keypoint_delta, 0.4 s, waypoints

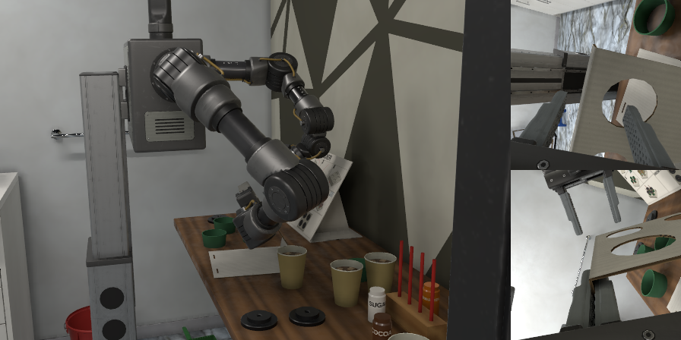R -18 395 1555, -7 -5 100, 47 88 7, 2. L 10 380 1700, -83 55 -13, 54 83 9, 62. Base. Camera 614, 0 20 98, 100 1 0

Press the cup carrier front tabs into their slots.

R500500500502504501498496500 L470518496494489500508509502 B500500500
